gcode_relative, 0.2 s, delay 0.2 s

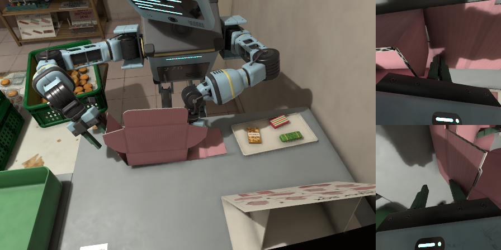R 575 -335 121, 37 48 -79, -5 86 50, 52. L 569 -37 21, 40 -15 -90, 29 96 -3, 5. Base. Camera 1121 -85 808, -64 6 -76, 12 99 -2

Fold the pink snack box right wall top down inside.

T1 G91 G1 X-0.3 Y22.6 Z-13.8 A0.0 B0.0 C0.0 S52.3
T2 G91 G1 X0.0 Y0.0 Z0.0 A0.0 B0.0 C0.0 S5.3
